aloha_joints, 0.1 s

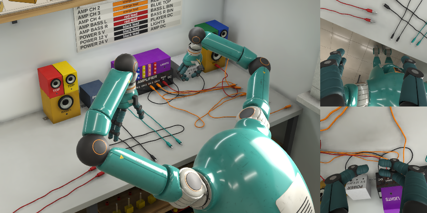R joints 95 96 -36 96 94 -106 -35, 513 -434 111, 16 -7 -98, 47 88 1, 20, tips 0 -19 129, 12 18 131, -12 18 130. L joints 157 74 -73 105 -47 113 -14, 373 167 258, 0 0 -100, 0 -100 0, 126, tips 0 75 145, 12 -74 147, -12 -74 147. Torso joints 325. Base. Camera -489 1176 1231, 48 -67 -56, -80 -59 2
[2.736, 1.296, -1.275, 1.837, -0.814, 1.968, -0.245, 1.00, 0.000, 0.075, 0.145, 0.012, -0.074, 0.147, -0.012, -0.074, 0.147, 1.650, 1.684, -0.633, 1.683, 1.647, -1.852, -0.615, 0.16, 0.000, -0.019, 0.129, 0.012, 0.018, 0.131, -0.012, 0.018, 0.130, 0.325, 0.000, 0.000, 0.000]

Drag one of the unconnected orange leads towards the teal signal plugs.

[2.737, 1.297, -1.274, 1.837, -0.813, 1.968, -0.244, 1.00, 0.000, 0.075, 0.145, 0.012, -0.074, 0.147, -0.012, -0.074, 0.147, 1.637, 1.704, -0.632, 1.698, 1.655, -1.845, -0.569, 0.16, 0.000, -0.019, 0.129, 0.012, 0.017, 0.130, -0.012, 0.018, 0.130, 0.325, 0.000, 0.000, 0.000]
